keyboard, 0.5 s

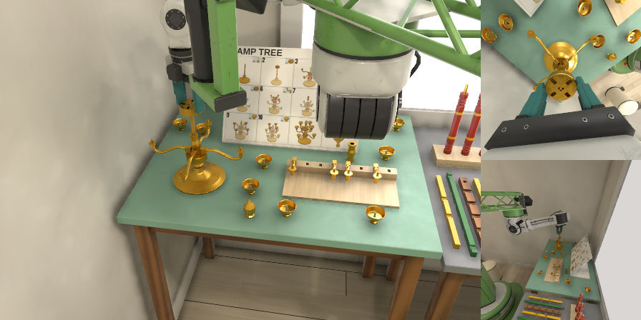R -148 521 969, 0 100 0, 74 0 -68, 57. Base. Camera 765, -2 59 81, 100 4 0

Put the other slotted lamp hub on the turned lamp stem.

> f57 x10
